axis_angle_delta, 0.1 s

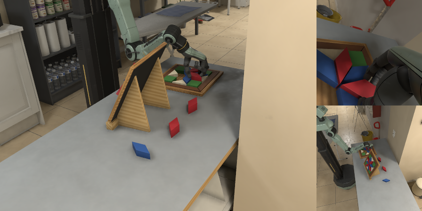R 585 -21 56, 0 0 -100, 66 75 0, 37, tips 19 26 149, 31 82 150, 8 83 150, -14 52 67. Base. Camera 1323 -1398 755, -51 71 -49, 83 56 -5

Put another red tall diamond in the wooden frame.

position: 0.0 0.0 0.0; gripper: 3.8; thumb: 0.0 -0.1 0.0; index: 0.0 0.1 0.0; middle: 0.0 0.1 0.0; ring: 0.0 0.0 0.0
base: 0.0 0.0 0.0
